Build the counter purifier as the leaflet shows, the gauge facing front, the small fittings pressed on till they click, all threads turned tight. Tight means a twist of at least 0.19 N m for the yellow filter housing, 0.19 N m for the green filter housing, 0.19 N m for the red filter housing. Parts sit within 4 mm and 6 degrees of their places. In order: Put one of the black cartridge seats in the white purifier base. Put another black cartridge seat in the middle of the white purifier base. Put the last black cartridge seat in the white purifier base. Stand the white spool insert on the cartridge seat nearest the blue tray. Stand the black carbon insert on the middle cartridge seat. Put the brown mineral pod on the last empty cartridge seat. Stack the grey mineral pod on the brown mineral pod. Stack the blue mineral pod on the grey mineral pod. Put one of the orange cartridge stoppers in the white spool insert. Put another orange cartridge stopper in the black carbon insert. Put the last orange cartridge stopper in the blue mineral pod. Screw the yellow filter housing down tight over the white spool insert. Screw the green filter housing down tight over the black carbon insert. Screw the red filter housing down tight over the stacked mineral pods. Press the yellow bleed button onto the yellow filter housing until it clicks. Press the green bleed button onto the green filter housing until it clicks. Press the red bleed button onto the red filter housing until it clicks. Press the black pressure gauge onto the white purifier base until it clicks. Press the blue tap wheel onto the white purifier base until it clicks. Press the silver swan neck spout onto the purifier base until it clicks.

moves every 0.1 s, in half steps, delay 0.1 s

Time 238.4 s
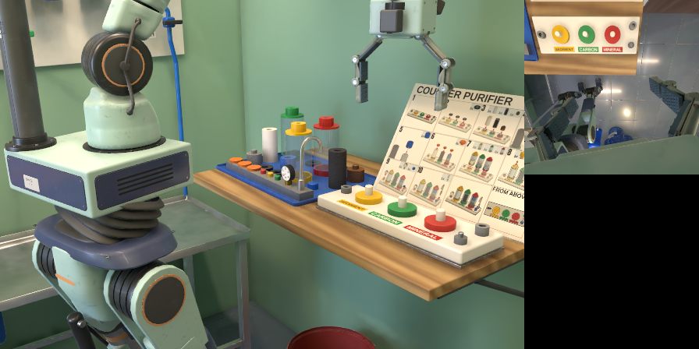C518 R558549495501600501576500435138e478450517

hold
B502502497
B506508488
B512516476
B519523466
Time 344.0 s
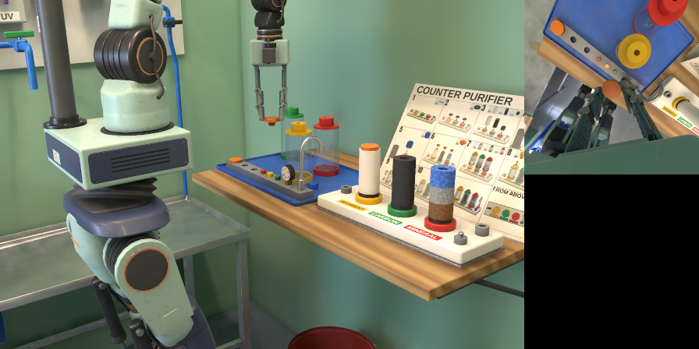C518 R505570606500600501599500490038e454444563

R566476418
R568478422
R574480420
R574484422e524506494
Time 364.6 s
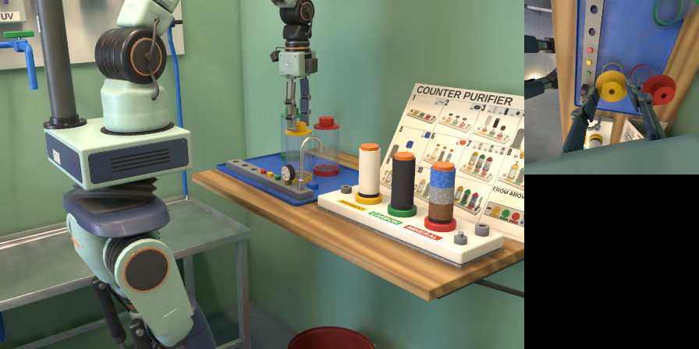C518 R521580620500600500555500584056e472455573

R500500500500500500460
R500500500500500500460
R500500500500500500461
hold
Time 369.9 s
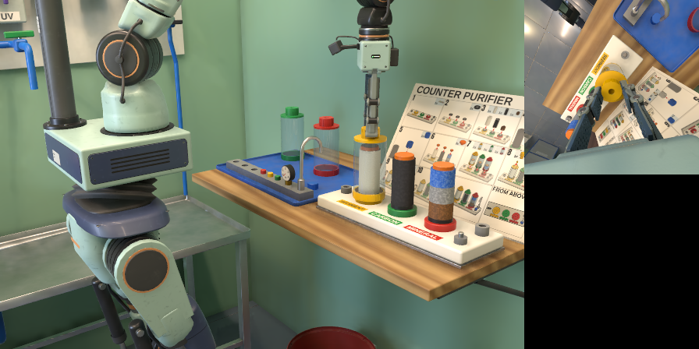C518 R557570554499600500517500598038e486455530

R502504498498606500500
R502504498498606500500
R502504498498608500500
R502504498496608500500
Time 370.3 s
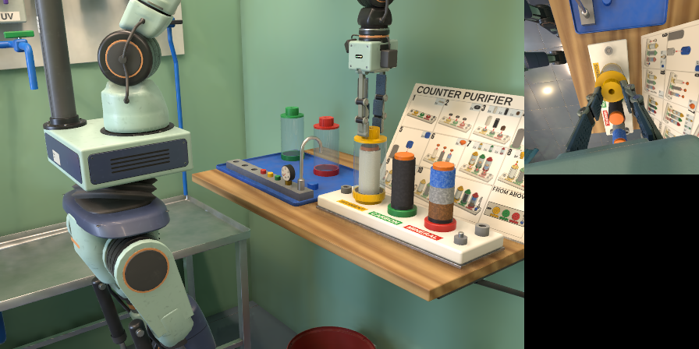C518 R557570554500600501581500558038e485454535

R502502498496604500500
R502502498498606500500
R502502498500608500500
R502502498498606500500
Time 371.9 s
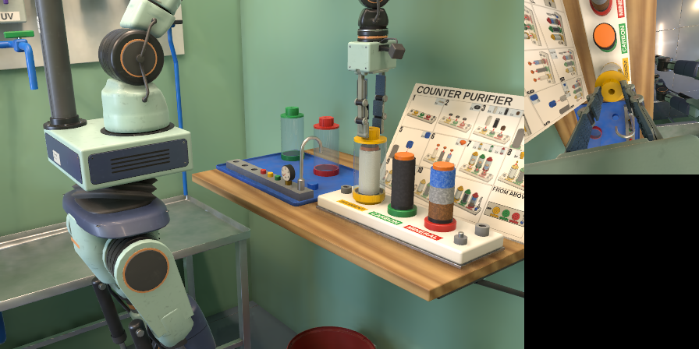C518 R557570554501600501418501443038e482455557

R502500498498604500500
R502500498498606500500
R502500498498606500500
R502500498498604500500
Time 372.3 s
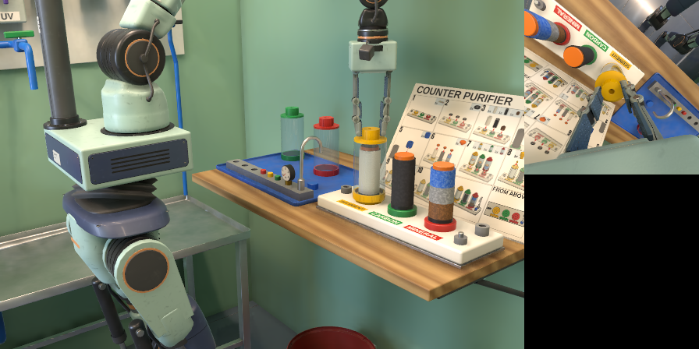C518 R557570554501600500401501517038e481457564

R502500498498606500500
R500498498498606500500e500522544
R500498498498604500500
R500498498498586500500
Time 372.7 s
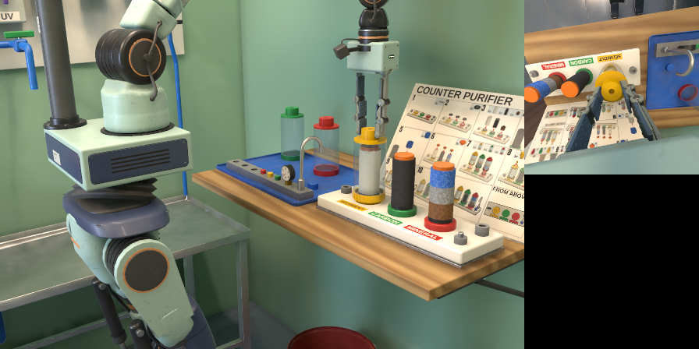C518 R557570554500600500441500581038e481461571

R500498498498562500500
R502498498498534500500
hold
hold
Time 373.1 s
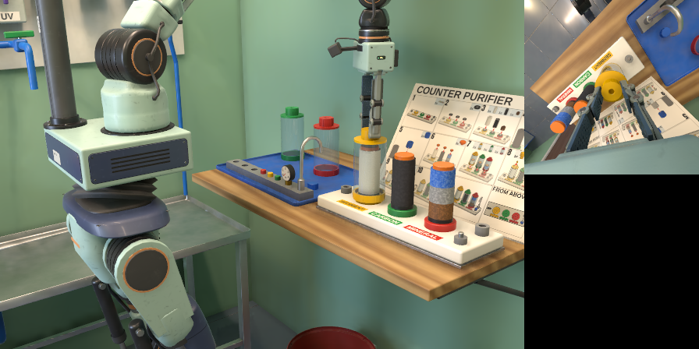C518 R557571554499600501486499599038e482464576

R500498498498500498513
hold
hold
hold
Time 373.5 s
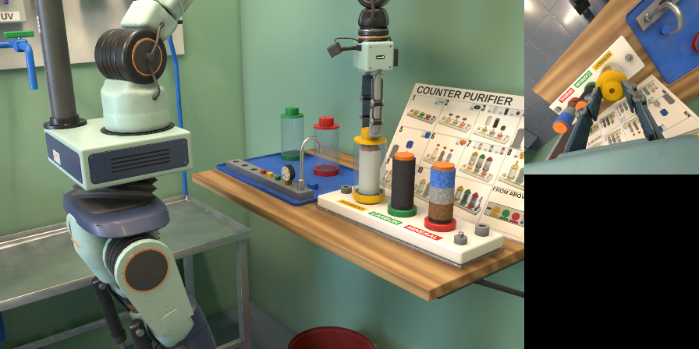C518 R557570553500600500487500599050e481464576

R500502500500496502500
R500500500500476502500
R500500500500452500500
R500500502500422500500
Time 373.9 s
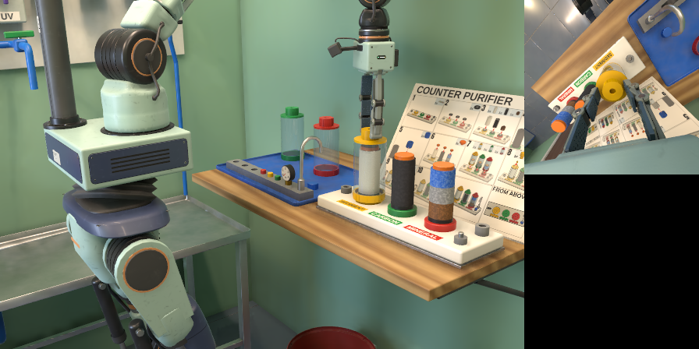C518 R557570553499600500480500598052e482464576

R500500500500402500500
R500500500500390502500
R500500500500392502500
R500500500502390502500
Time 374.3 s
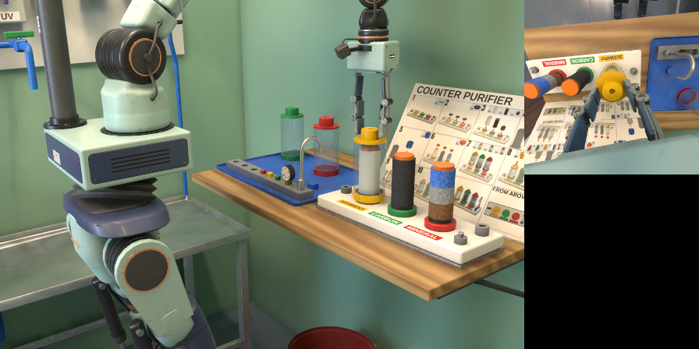C518 R557570553500600499423500564052e481460570

R500500500502390500500
R500500500502392500500
R500500500500392502500
R500500500500390502500
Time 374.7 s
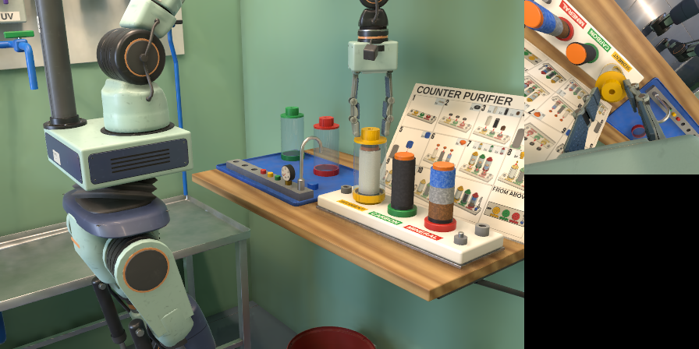C518 R557570554500600500401500487051e482457562

R500500500500390500500
R500500500502390500500
R500500500502392502500
R500502500500392502500
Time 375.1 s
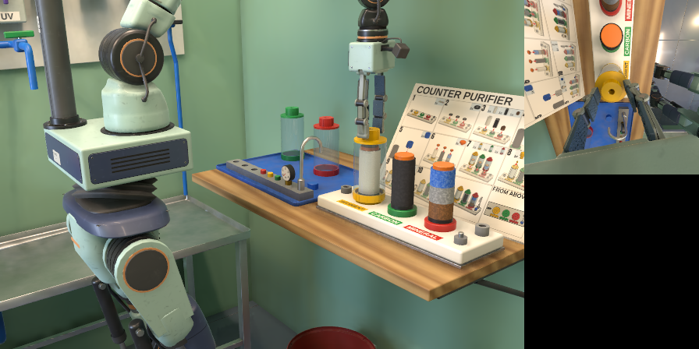C518 R557570554501600500442500418052e482455555

R500500500500390500500
R500500500502390500500
R500500498500392502500
R500500500500392502500
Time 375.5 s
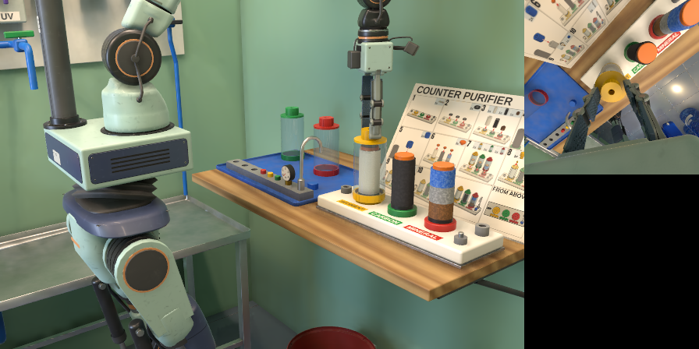C518 R557570554501600501520500402051e483454548

R500500502502392500500
R500500500502390500500
R498500500500390500500
R500500500500392502500
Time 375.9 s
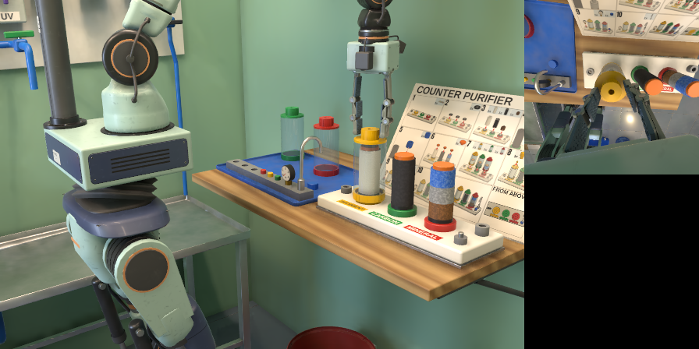C518 R557570553500600501585500448051e484453543

R500500500500392502500
R500502500502390500500
R500500500502390500500e503500482
R500500500500392500500
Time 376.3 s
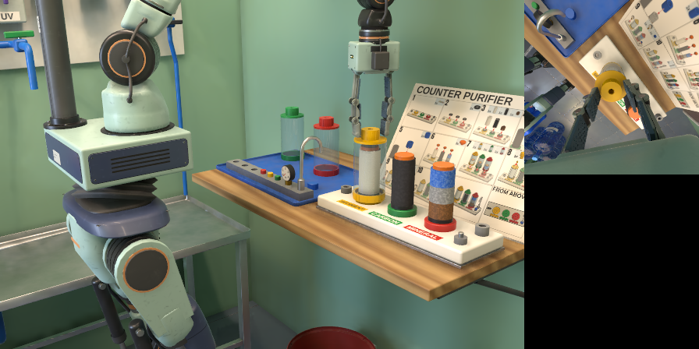C518 R557570554500600500596500526051e485454537

R500500502500392500500
R500500500500390500500
R500500500502392500500
R500500500502392502500
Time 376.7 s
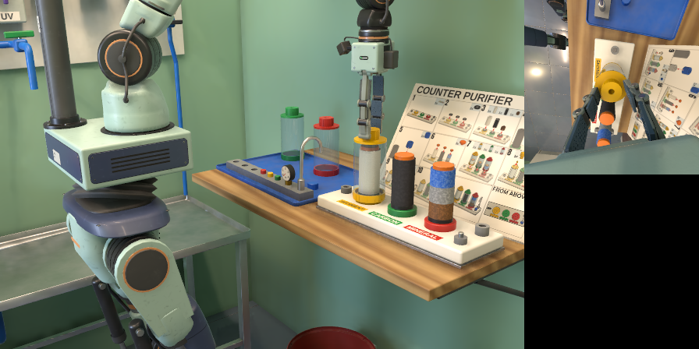C518 R557570553500600499547501589051e486454533

R500500500500396502500
R500502500500416500500e510514451
R498502500502436500500e516524422
R502498498502464500500e513522437
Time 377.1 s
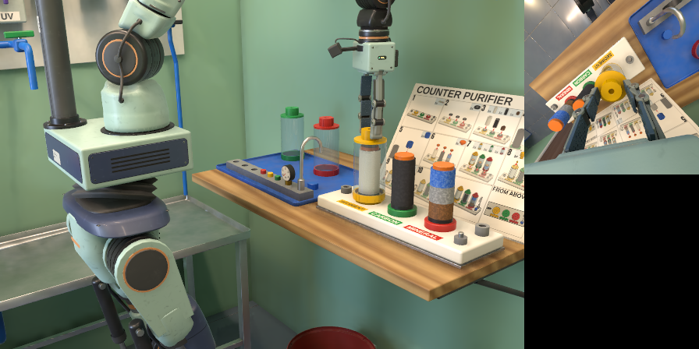C518 R557571554499600499474501597052e488456525

hold
hold
hold
R500500500500502500460
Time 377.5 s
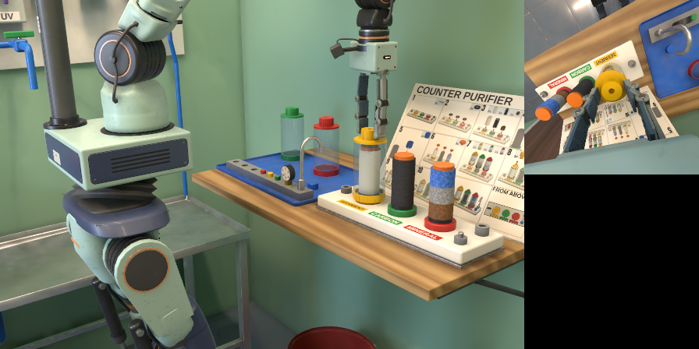C518 R557570554500600500459500591052e490459517

R500500500500500500460
R500500500500500500460
R500500500500500500460
R500500500500500500490
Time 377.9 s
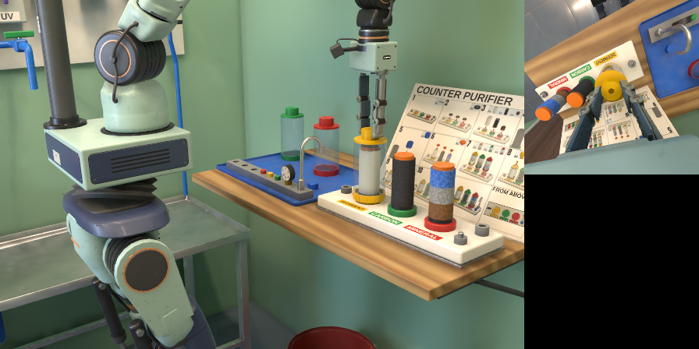C518 R557570553500600499459500591038e490459517

R500500500500500500490
R500500500500512500490e502502494
R500500500500532500500e503504490
R500500500500560500500
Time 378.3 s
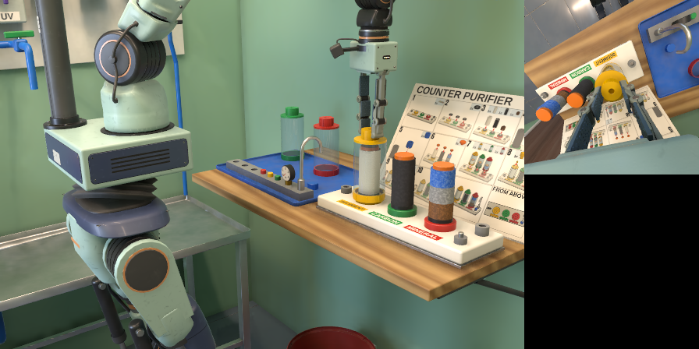C518 R557570553500600499463500593037e490459517

R500500500500586500500
R500502500500604500500
R500502500498608500500
R500502500498610500500
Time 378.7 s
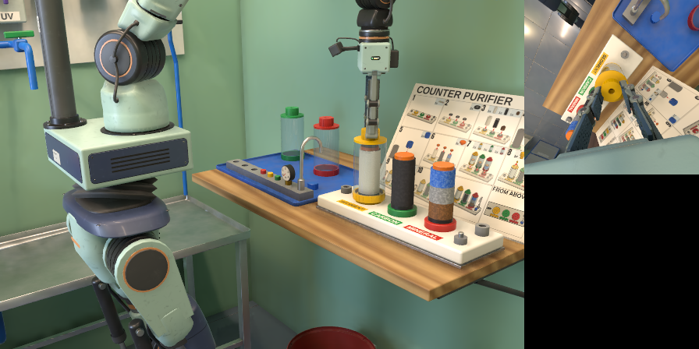C518 R557570553500600500520500598037e489458520

R500502500498610500500
R500502500498608500500
R500502500498612500500
R500502500496610500500
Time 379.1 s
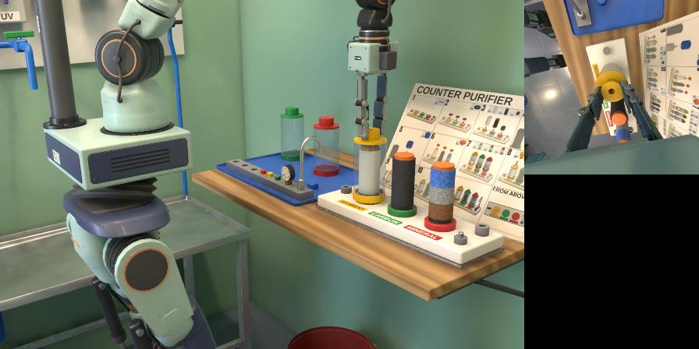C518 R557570553500600501585500552037e487455526

R500502500498608500500
R500502500498608502500
R500502500498610502500
R500502500498608502500
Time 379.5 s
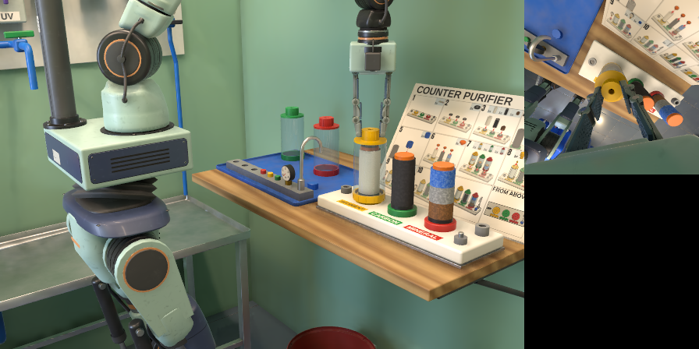C518 R557571553501600501596500472037e486454533

R500502500500610502500
R500502500500610500500
R500502500500610500500
R502502500498610500500
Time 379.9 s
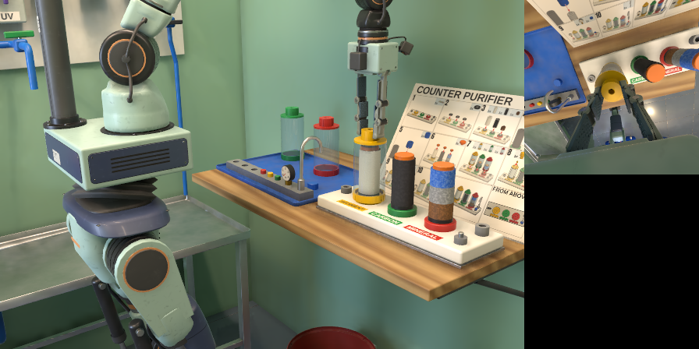C518 R557571554501600501546500411037e485453539

R502502500498610500500
R500502498498608500500
R500500498498610498500
R500500498498608498500
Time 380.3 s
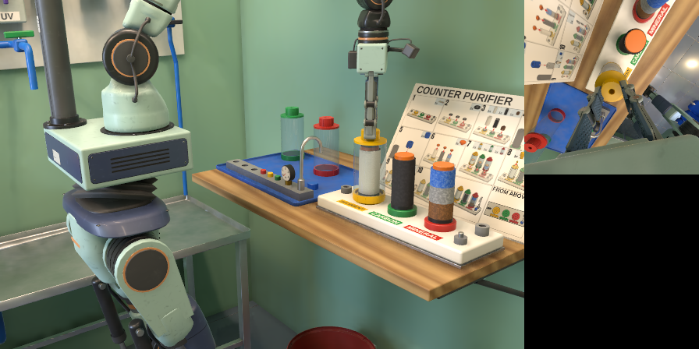C518 R557571554500600501466501406037e484454545

R500500498498608500500
R502500498498610500500
R500500498498610500500
R500500498498608500500
